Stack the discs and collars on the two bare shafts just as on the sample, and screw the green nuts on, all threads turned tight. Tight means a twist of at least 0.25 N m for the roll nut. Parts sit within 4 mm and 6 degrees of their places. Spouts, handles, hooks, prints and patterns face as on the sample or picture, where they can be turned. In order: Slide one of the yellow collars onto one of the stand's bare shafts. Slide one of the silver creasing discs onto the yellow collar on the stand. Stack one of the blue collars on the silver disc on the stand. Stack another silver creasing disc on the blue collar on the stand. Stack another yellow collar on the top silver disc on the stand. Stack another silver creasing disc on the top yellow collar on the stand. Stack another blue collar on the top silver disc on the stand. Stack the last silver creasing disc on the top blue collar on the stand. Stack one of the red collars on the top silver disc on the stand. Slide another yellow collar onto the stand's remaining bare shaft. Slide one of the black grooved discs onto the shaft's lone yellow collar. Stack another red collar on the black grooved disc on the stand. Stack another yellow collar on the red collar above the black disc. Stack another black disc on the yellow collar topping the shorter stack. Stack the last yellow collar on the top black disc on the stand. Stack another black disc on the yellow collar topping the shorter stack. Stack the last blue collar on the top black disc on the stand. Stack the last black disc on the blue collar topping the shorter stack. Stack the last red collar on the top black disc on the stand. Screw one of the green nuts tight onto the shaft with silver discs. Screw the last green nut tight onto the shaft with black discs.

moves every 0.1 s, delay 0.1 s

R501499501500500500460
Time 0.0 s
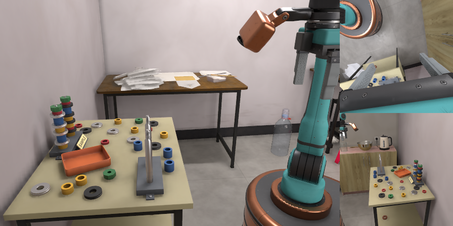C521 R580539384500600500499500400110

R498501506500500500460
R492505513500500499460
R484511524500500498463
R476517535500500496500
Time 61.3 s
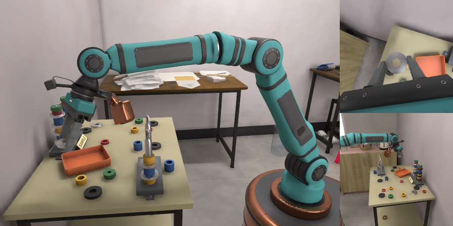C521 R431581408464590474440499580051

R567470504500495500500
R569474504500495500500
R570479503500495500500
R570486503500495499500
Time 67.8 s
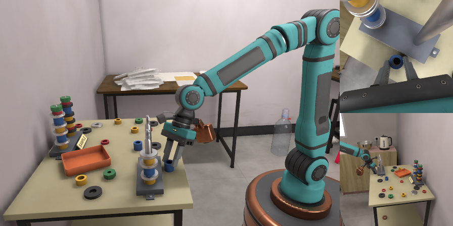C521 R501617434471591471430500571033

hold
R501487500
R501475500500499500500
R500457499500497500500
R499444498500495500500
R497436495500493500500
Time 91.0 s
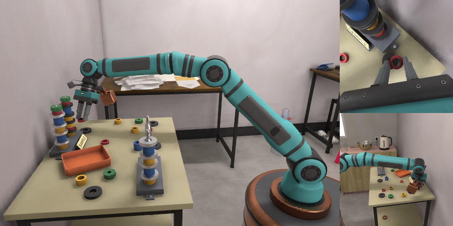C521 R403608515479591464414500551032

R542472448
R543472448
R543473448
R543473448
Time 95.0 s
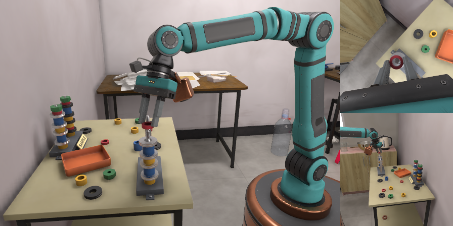C521 R486572411479591464414500550032

R501519501
R501518501
R501512501
R501508501
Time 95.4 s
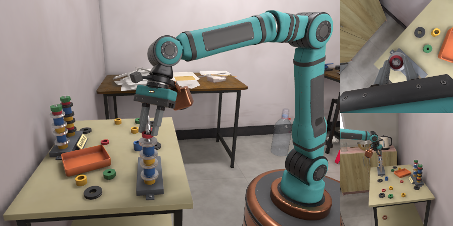C521 R486578411479591464414500550032

R501504501
R501501501500500500514
hold
hold
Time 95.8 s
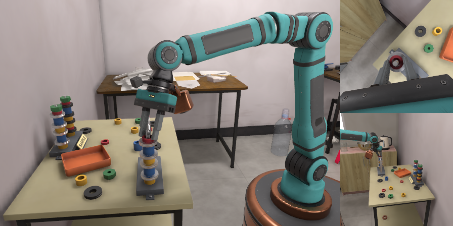C521 R486581411479591464414500550033

hold
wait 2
R505492509
R508486519
R505479533
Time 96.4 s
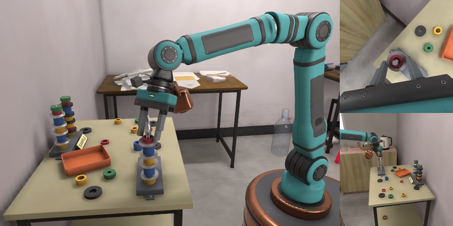C521 R486580412479591464414500550046

R496478541500500500503
R476490536
R457506524
R443521509
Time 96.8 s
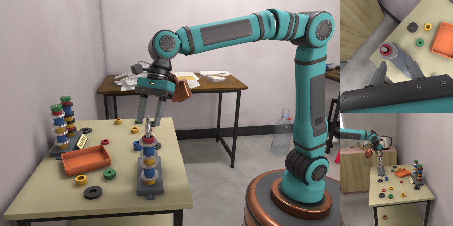C521 R483575423479591464414500550049

R438528499
R439531493
R440533490
R441535489
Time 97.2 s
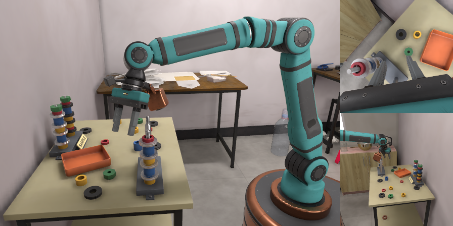C521 R463584423480591464414500550049

R442536488
R445537489
R449536490
R457534492
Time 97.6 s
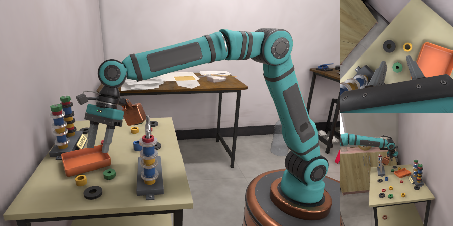C521 R444596419480591465414500550049

R466531493
R478524496
R487518498
R494511499
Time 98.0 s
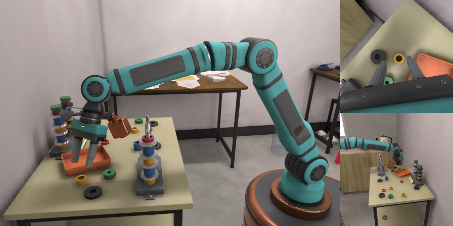C521 R433607417480591464414500550049

R498506500
hold
hold
hold
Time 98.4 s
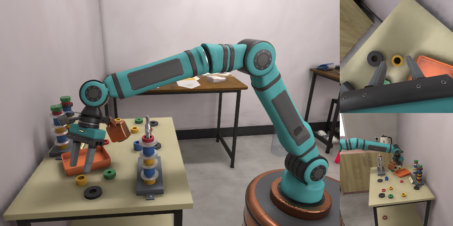C521 R432609417479591464414500550049

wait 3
R501497500
hold
hold
R501498501
hold
hold
R501506501
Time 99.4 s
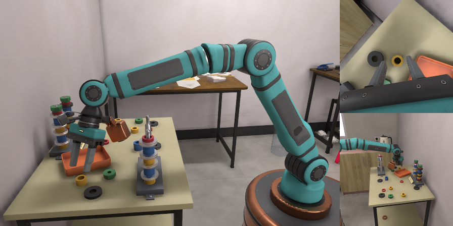C521 R432609417479591464414500550049

R501514501
R501520501
R501520501
R501515501
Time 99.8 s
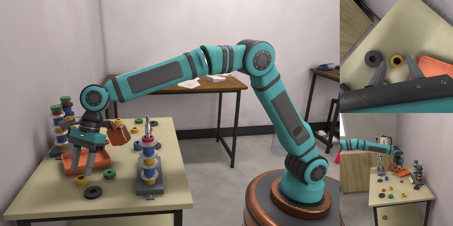C521 R432614417479591464414500550049

R501511501
R501506501
hold
hold
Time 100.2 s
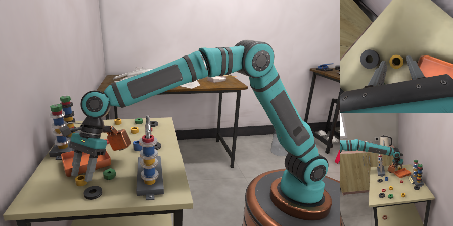C521 R432618417479591464414500550049

R501499501
R501499501501500500474
hold
hold
hold
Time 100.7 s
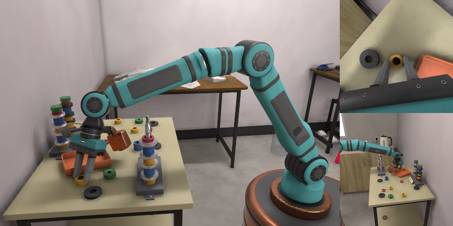C521 R432618417479591465414500550033

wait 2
R502488501
R506476503
R515462507
R527453512
